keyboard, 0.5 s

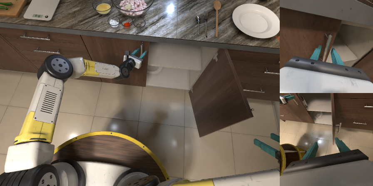R 522 688 82, -17 82 55, 96 0 28, 70. L 14 867 664, 45 34 82, 88 0 -48, 40. Camera 1586, 0 92 39, 100 0 0

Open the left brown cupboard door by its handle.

L> x40
